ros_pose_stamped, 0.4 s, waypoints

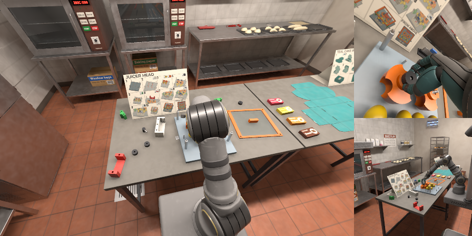R 546 -70 93, -1 2 -100, 95 -32 -2, 23, tips 12 21 104, 19 58 105, 3 56 105. Base. Head -12 47. Camera 18 142 713, 67 -14 -73, -20 -98 0
pose: {position: {x: 0.5458, y: -0.0697, z: 0.0926}, orientation: {x: -0.812, y: -0.583, z: -0.002, w: 0.011}}
gripper: {position: 0.0231}
thumb: {thumb_x: 0.0124, thumb_y: 0.0210, thumb_z: 0.1040}
index: {index_x: 0.0186, index_y: 0.0576, index_z: 0.1051}
middle: {middle_x: 0.0032, middle_y: 0.0558, middle_z: 0.1050}
base: {forward: 0.0000, left: 0.0000, turn_left: 0.000}
head: {pan: -0.202, tilt: 0.819}

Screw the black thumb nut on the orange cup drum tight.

pose: {position: {x: 0.5481, y: -0.0682, z: 0.0949}, orientation: {x: -0.986, y: -0.164, z: 0.000, w: 0.001}}
gripper: {position: 0.0087}
thumb: {thumb_x: 0.0147, thumb_y: 0.0322, thumb_z: 0.1013}
index: {index_x: 0.0175, index_y: 0.0472, index_z: 0.1022}
middle: {middle_x: 0.0036, middle_y: 0.0505, middle_z: 0.1035}
base: {forward: 0.0000, left: -0.0011, turn_left: 0.001}
